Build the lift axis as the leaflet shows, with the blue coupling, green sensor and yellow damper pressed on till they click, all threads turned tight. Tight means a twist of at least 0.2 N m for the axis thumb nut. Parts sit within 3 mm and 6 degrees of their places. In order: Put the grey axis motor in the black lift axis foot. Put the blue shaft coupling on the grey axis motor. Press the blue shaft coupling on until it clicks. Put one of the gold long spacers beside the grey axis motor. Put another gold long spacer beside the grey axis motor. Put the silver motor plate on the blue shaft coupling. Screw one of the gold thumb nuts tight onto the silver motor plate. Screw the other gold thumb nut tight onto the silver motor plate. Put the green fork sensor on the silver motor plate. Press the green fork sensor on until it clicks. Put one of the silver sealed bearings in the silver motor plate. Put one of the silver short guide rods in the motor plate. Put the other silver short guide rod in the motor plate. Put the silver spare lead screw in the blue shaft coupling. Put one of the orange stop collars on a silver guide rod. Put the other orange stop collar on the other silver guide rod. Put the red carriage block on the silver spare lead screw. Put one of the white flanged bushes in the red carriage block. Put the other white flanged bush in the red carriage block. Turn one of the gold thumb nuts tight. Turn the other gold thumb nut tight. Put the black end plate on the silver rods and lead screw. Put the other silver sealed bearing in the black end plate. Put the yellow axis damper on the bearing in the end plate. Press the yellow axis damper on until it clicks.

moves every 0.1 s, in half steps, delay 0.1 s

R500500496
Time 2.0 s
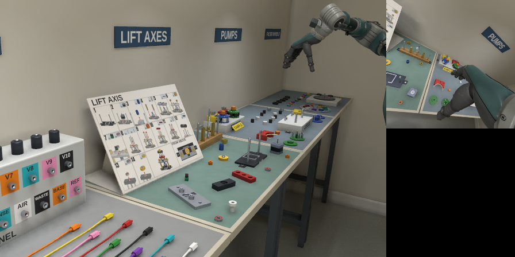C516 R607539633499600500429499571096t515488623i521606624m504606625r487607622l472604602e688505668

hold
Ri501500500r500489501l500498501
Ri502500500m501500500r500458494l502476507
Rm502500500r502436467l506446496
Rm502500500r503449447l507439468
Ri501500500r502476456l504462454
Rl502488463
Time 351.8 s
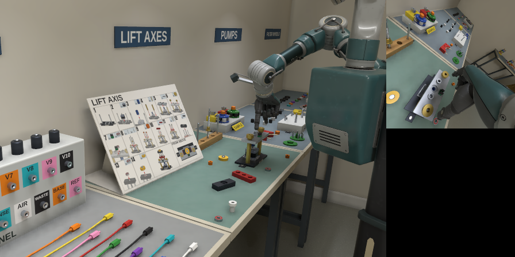C516 R569588594500600499547501588070t514488623i515604624m506543574r490540565l479540558e624504600

hold
hold
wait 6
R500502490t500506501i500499500
R500506482502498500500t500512501i500493500
R501512471t500515500i500490500
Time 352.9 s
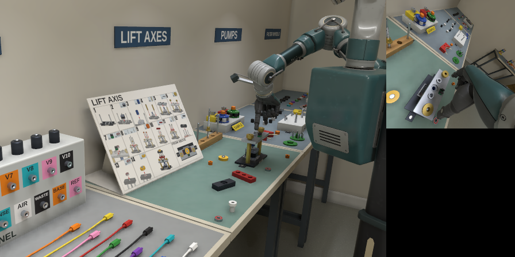C516 R569588593500600499547501588065t515491624i515599626m506544574r490540566l479539559e624504600

R502516465500496500500t500513495
R503520462500496500500t500512489i500491491
R505520462500496500500t500512484i500489484
R505518462500496500500t501510487i501489483e478502495
R507518463500494500500t500509492i501490490
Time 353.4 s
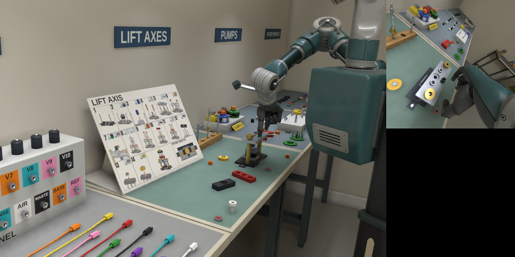C516 R569593584500600500544500590033t516513611i515581614m506544574r490540566l479539559e619506600

R512518464t500503497i500497496
R514518464500496500500t500505499i500496499
R512520466500496500500t500501500i500499500
R513524468500496500500t500503499i500496499m500500498r500501498l500500499
R512528472500496500500t500502500i500498500m499500500r500501500l500500501
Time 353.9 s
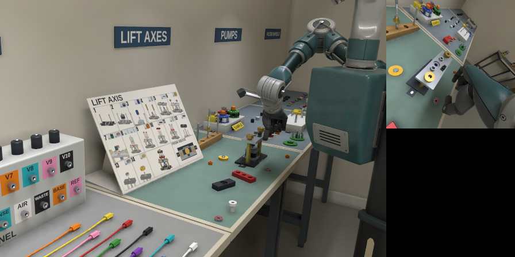C516 R572598576500600500541500591023t516521606i516574607m506544574r490540566l479539559e614507599

R509532479500496500500t500501500i500498500m500500499l501500500
R506536484500494500500t500499501m500500501r500500501l501500501
R505538486t501500500i500499500
R504538491500496500500
R502538491500496500500e487538507
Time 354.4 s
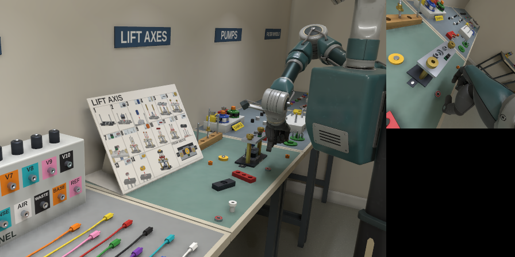C516 R575607572500600500537500593020t517522606i517571607m506544574r490540566l479539560e609513599

R502540493500494500500e493552512
R501540496i500501500e495550512
R501532498502498500500e494534508
R499522496502498500500
R499510496
